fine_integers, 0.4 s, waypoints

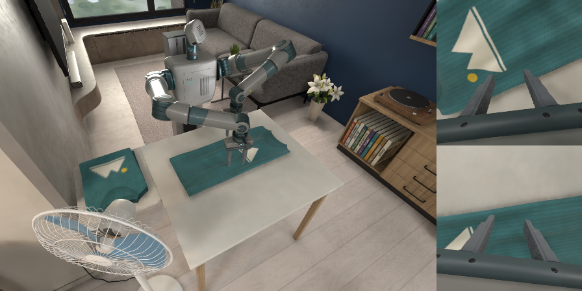R 675 -42 99, -1 0 -100, -27 -96 1, 63. L 473 64 100, 0 0 -100, -28 -96 0, 63. Base. Camera 1298 -513 968, -62 36 -70, 47 88 3
67502,-4232,9916,31059,-4343,-103,6263,47341,6407,9997,31074,-4481,66,6268,0,0,0

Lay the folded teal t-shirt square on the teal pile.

67142,1097,6346,31398,121,-41,6257,43107,975,6419,31324,18,17,6271,-9,13,4
